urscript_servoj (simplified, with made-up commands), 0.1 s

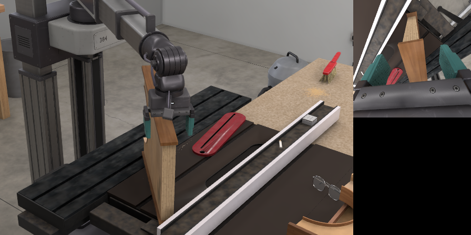R joints 30 170 170 0 -90 13, 691 -368 288, 0 0 -100, -68 -74 0, 94. Torso joints 738. Camera 1441 -1340 955, -53 71 -46, 79 61 2
servoj([0.5208, 0.170, 0.170, -0.0006, -1.5723, 0.2209])
rq_move(0)
set_torso([0.738])

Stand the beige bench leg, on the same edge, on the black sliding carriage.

servoj([0.5208, 0.169, 0.169, -0.0009, -1.5706, 0.2211])
set_torso([0.736])
